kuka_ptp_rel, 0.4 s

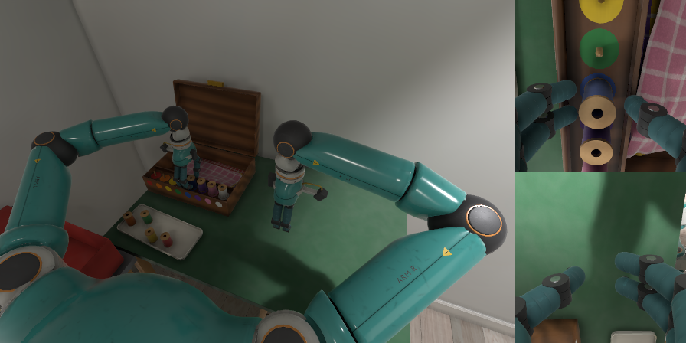R joints 132 80 -70 125 -63 97 85, 394 -180 962, 0 0 -100, -99 14 0, 24, tips 0 -21 146, 12 20 146, -12 20 147. L joints 122 64 -78 95 -79 91 50, 550 165 873, 0 0 -100, 99 -15 0, 39, tips 0 29 146, 12 -28 147, -12 -27 146. Torso joints 333. Base. Camera 1 -219 1479, 71 20 -68, 24 -97 -3

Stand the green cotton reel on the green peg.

R: GRIP(23.9)
L: PTP_REL {A1 0.73, A2 0.05, A3 0.38, A4 -0.38, A5 0.57, A6 0.92, A7 -0.14}
L: GRIP(39.6)
